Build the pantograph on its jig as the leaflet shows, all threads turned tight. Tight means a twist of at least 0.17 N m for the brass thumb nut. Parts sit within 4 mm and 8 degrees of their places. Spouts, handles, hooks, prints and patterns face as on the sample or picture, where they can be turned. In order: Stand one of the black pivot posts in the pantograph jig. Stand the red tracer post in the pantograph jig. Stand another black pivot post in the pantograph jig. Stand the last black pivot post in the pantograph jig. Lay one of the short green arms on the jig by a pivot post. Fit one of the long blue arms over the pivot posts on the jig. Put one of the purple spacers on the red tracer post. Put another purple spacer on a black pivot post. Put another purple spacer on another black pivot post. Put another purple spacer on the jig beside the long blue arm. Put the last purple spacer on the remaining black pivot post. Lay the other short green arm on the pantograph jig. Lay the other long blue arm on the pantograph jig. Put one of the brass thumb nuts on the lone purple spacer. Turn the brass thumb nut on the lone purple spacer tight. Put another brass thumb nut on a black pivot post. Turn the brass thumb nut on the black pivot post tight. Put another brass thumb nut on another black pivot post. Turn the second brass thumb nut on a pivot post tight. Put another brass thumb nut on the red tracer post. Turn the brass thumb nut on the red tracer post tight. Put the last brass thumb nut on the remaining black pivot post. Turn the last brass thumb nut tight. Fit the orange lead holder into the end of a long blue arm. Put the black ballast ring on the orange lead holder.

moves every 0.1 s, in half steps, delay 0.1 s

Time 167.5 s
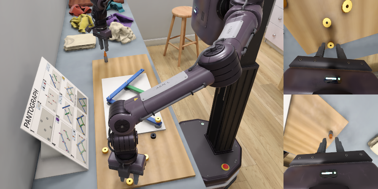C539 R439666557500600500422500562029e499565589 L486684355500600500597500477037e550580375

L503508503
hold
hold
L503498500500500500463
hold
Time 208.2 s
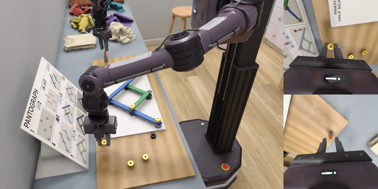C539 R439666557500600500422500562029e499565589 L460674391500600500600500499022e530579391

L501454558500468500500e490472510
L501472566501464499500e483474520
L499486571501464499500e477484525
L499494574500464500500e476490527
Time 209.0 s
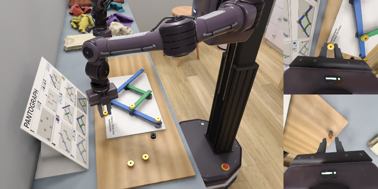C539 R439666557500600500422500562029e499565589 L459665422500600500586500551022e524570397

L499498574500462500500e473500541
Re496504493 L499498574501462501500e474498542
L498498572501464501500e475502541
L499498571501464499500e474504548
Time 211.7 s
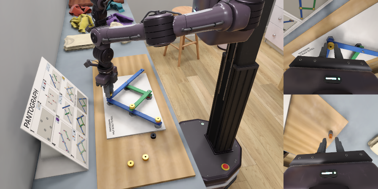C539 R439666557500600500422500562029e499565590 L458672458500600500540500592022e514575418

hold
hold
hold
hold
L501500499499500493500
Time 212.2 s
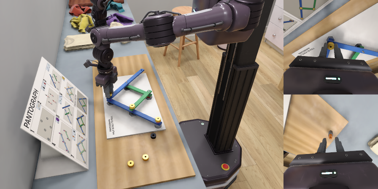C539 R439666557500600500422500562029e499565590 L458672458500600500540500592022e514575418

L501502499499500487500
L503500500504500496500
L503498500514500509500
L504498499508500517500
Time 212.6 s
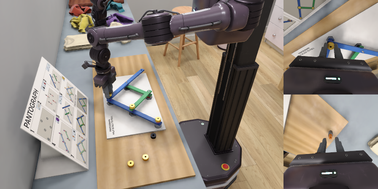C539 R439666558500600500422500562029e499565590 L457672458505600501540497592022e513575421

L506498500494500520500
L503498500484500507500
L501498501482500493500
L501498501493500490500
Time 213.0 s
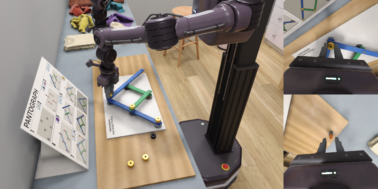C539 R439666557500600500422500562029e499565590 L458672458495600499540503592022e515575416

L503498500509500494500
L504502499
L504508499506500500500
L503510500
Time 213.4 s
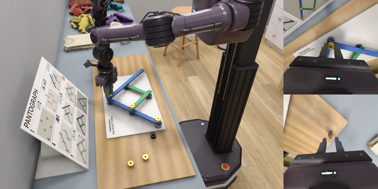C539 R439666557500600500422500562029e499565590 L457673458500600499540501592022e514576419

L503508500
hold
hold
hold
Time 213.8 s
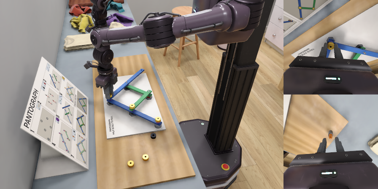C539 R439666557500600500422500562029e499565590 L458674458500600499540501592022e514576419

L503504500501546501500
L503504500501590501500e496480510
L503504500500604500500
L503504500500606500500
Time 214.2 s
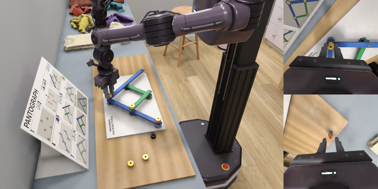C539 R439666557500600500422500562029e499565589 L457674458500600500568500574022e514574419

L501504501501608499500
L501504501501608499500e494478523
L501504501501608501500
L501504501501608501500e497496506
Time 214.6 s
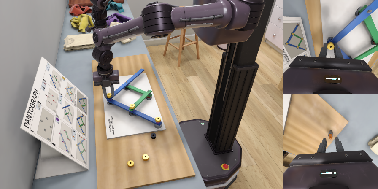C539 R439666557500600500422500562029e499565589 L457674458501600499600499502022e513568423

L501502501500608500500e497506503
L501502501501606499500e497504508
L501502501503606500500e499506504
L503502503501608501500e499506501
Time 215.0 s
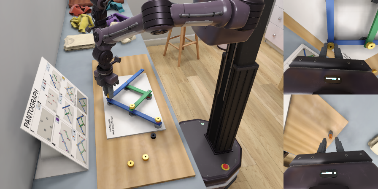C539 R439666557500600500422500562029e499565589 L457674458500600499571499429022e513566424

L503502503501608501500e499506507
L503502503500608500500e497504508
L504502501501608499500e497504506
L504502501501606499500e497508503
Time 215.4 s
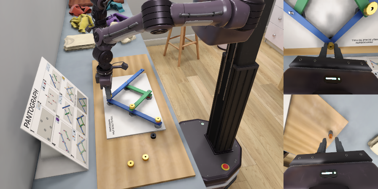C539 R439666557500600500422500562029e499565590 L457674458500600499497499400022e513566424

L504502501503606500500e499510499
L504500501503608500500e499504504
L504500501500608500500e497500506
L504500501500606500500e497502506
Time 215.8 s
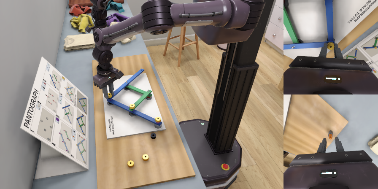C539 R439666557500600500422500562029e499565589 L457674458500600500426500433022e513566424

L504500501500606500500e499508504
L506500500501606499500
L506500500501606499500
L504500499500598500500
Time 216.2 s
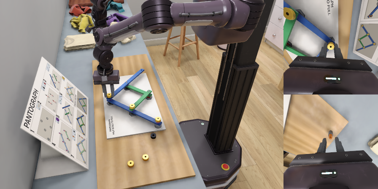C539 R439666557500600500422500562029e499566590 L457674459500600500400500508022e513565424

L504500499500560500500
L503500500501520499500
hold
L503500500501500501500
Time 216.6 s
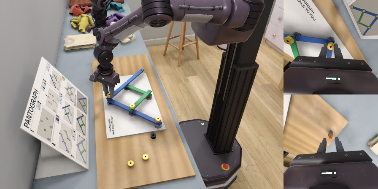C539 R439666557500600500422500562029e499565590 L457674459500600499415501553022e513562427

hold
hold
L503500500501498499510
L503500500501498499509
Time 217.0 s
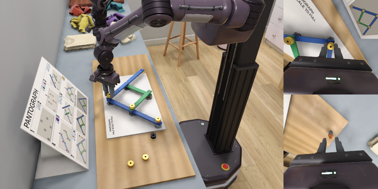C539 R439666557500600500422500562029e499565590 L457674459500600500415500553022e513561426

hold
hold
L503498497501492501500
L501498496499456501500
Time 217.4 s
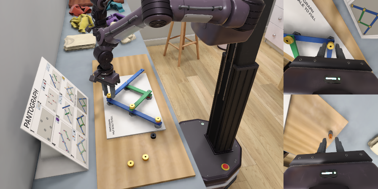C539 R439666557500600500422500562029e499565590 L457674459501600500415501553031e512562427

L503498497500418500500
L503498497500402500500
L503498497500398500500
L503498500500398500500
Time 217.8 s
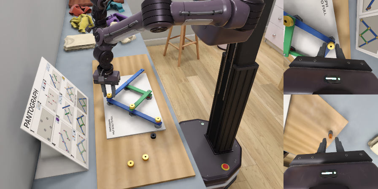C539 R439666557500600500422500562029e499565590 L457674459500600500400500504031e513566424

L504498499500398500500
L503498497500398500500
L503498497500398500500
L504500499499398501500
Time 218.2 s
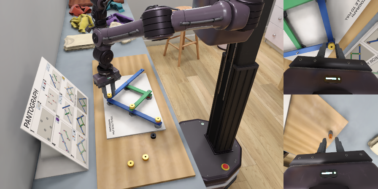C539 R439666557500600500422500562029e499565590 L457674459500600500427501432031e513572420

L503500500499398501500
L501498499500398500500
L503498497500398500500e500512506
L504498499500398500500e497500508
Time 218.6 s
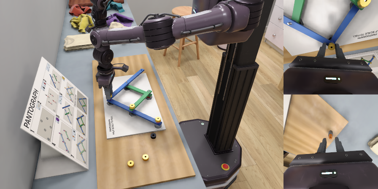C539 R439666557500600500422500562029e499565590 L457674459500600500497500400031e514578419

L503498500500398500500e501502507
L503498500500398500500e501502507
L503498497500398500500e500502506
L501498499500398500500e497502508
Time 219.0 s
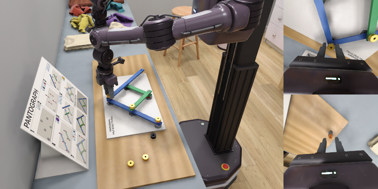C539 R439666557500600500422500562029e499565590 L457674459500600500568500427031e514578419

L503498497500398500500e499500507
L504498499500398500500
L504498499500398500500e499502507
L503498497500396500500e497496508
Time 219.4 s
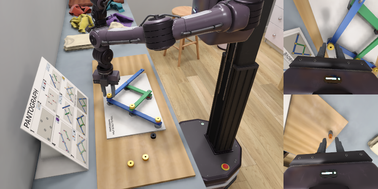C539 R439666557500600500422500562029e499565590 L457673459500600500600500496031e514578418

L501496499499398501500e497500508
L504500499500398500500e499502507
L504498499500398500500e497502508
L503498497500398500500e497500508
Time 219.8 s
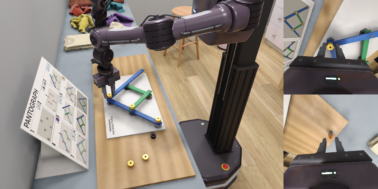C539 R439666557500600500422500562029e499565590 L457674459500600500573500568031e514578418

L501500499500396500500e497502511
L501498499500396500500e501506507
L504498499500406500500
L504498499500442500500
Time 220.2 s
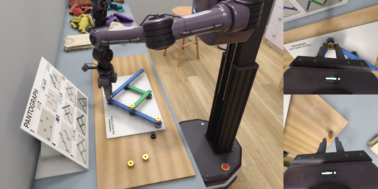C539 R439666557500600500422500562029e499565590 L457673459500600500503500600031e514578419

L503498497500480500500
hold
L504500499500500500469
hold
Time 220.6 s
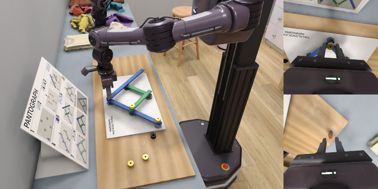C539 R439666557500600500422500562029e499565590 L457673458500600500477501597031e514579419

hold
hold
L503498500
hold
L503498500501508501500
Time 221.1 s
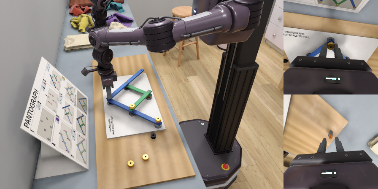C539 R439666557500600500422500562029e499565590 L457673458500600500477501597022e514580419

L503498500501544501500
L503498500500582500500e494478514
L503498500500600500500
L503498500500602500500
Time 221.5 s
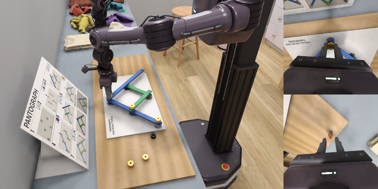C539 R439666557500600500422500562029e499565590 L457673458500600500510500600022e514577419

L503498500500602500500
L503498500501602501500e496476513
L503498500501602501500
L501498501500602500500
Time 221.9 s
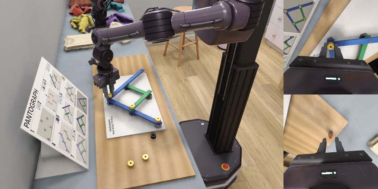C539 R439666557500600500422500562029e499565589 L457673458500600500577500564022e513572420

L501498501500602500500
L503498500501602501500
L503498500503602500500e499494504
L503498500501604499500e499504507
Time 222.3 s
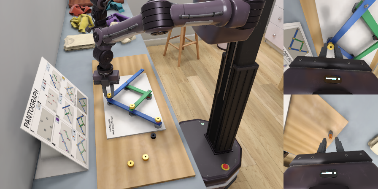C539 R439666557500600500422500562029e499565589 L457673458500600499600500491022e513566423

L504498501500602500500e499504507
L504498501501602501500e500504503
L504498501503602500500e499504501
L504498501501602499500e497504506
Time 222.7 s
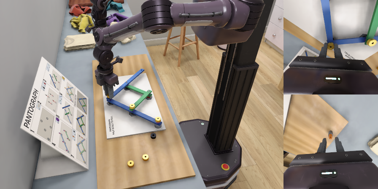C539 R439666557500600500422500562029e499566590 L457674458500600499563499423022e513566423

L504498501501602499500e497502506
L504498501501602499500e499510504
L504498501501602499500e499508504
L504498501503602500500e499502504
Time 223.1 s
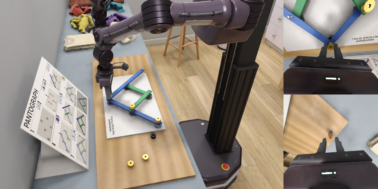C539 R439666557500600500422500562029e499565590 L457674458500600499490499400022e513566423

L503498500503602500500e499502507
L503498500501602499500e497508503
L504498501501602499500e499510504
L503498500501602499500e499510504
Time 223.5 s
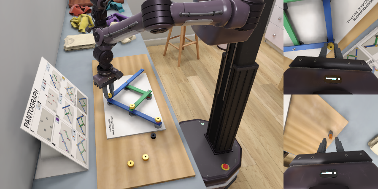C539 R439666557500600500422500562029e499565590 L457674458500600500423499436022e513566423

L503498500500604500500e499506504
L503498500501602499500e497504508
L503498500501602499500
L503498500500596500500
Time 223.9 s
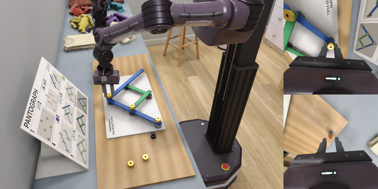C539 R439666557500600500422500562029e499566590 L457674458500600500400500510022e513566423

L503498500500558500500
L503498500500520500500
hold
hold
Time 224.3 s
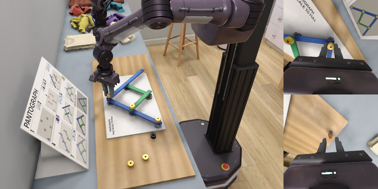C539 R439666557500600500422500562029e499565590 L457674458500600499415501553022e513563426

L503498500501498501510
L503498500501498501509
hold
hold
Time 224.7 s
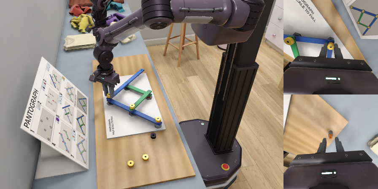C539 R439666557500600500422500562029e499565590 L457674458500600500415500553022e513563425

L503498497
hold
L504498496500492500500
L503498497500456500500
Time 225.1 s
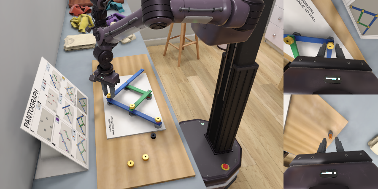C539 R439666558500600500422500562029e499565590 L457673459500600500415500553031e513563425

L503500497500418500500
L503500497500402500500
L504498499500398500500
L504498499500398500500
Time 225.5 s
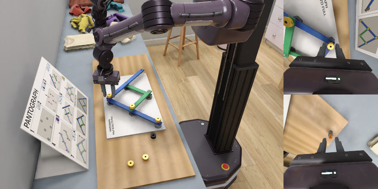C539 R439666557500600500422500562029e499565590 L457674458500600500400500504031e513567423

L504500499500398500500
L501500499500398500500
L501498499500398500500
L503498500500398500500
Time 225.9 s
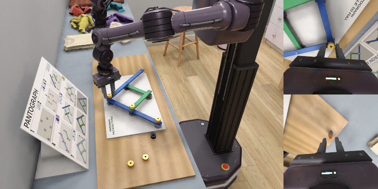C539 R439666557500600500422500562029e499565590 L457674458500600500427500432031e513573420

L504498499500398500500
L504498499499398501500e503512503
L503498497499398501500e500504506
L503500500500398500500e501502507
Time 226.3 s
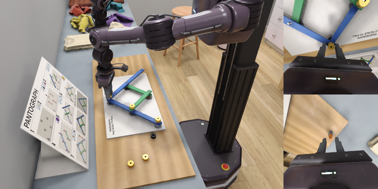C539 R439666557500600500422500562029e499565590 L457673458500600500497500400031e514578419

L501500499500396500500e501502507
L501498499500398500500e497506508
L504498499500398500500e499502507
L504498499500398500500e499502507
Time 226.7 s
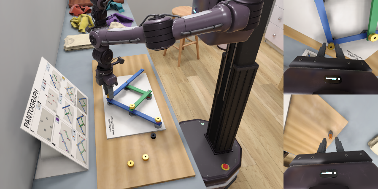C539 R439666557500600500422500562029e499565590 L457674459500600500568500427031e514578419

L501498499500398500500e501502507
L503500497500396500500e499502507
L504498499500398500500e496504507
L504498499500398500500e500500506
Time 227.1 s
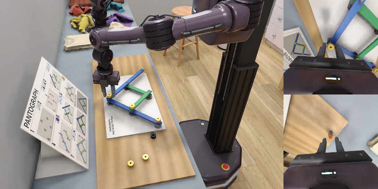C539 R439666557500600500422500562029e499565590 L457674458500600500600500497031e514578419

L504498499500398500500
L501498499500398500500e500504508
L503500497500398500500e496498510
L501498499500398500500e496502510
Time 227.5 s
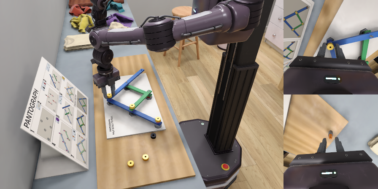C539 R439666557500600500422500562029e499565590 L457674458500600500573500568031e514578418

L503498500500398500500e496504510
L504498499500398500500
L504498499500404500500e501514504
L504498496500440500500
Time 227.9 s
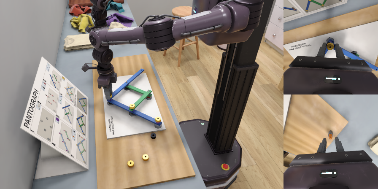C539 R439666557500600500422500562029e499565590 L457673459500600500504500600031e514579418

L504498499500480500500
hold
L503498500500500500469
hold
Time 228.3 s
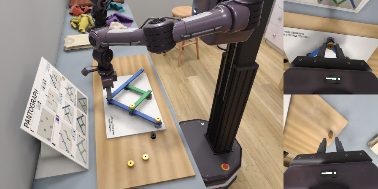C539 R439666557500600500422500562029e499565590 L457674458500600500477500597031e514580418

hold
hold
hold
hold
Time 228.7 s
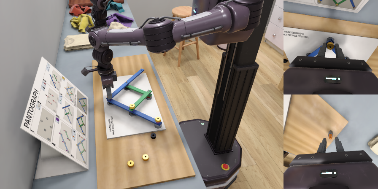C539 R439666557500600500422500562029e499565590 L457673458500600500477500597023e514580418

L503500500500508500500
L503500500500544500500
L503500500501582501500
L503500500501600501500
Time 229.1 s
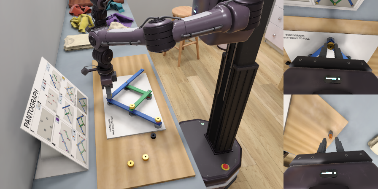C539 R439666557500600500422500562029e499565590 L457673458501600500491500600022e514579419

L503500500500602500500e496474516
L503500500500602500500
L503500500500602500500
L503500500501602501500
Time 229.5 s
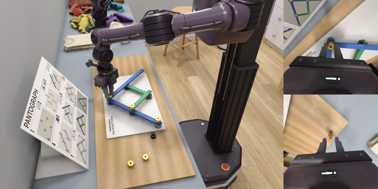C539 R439666557500600500422500562029e499565590 L457673458500600500570500571022e513573421

L503500500501604501500
L501500501501604501500e496474518
L501500501500602500500
L501500501500602500500e496488513
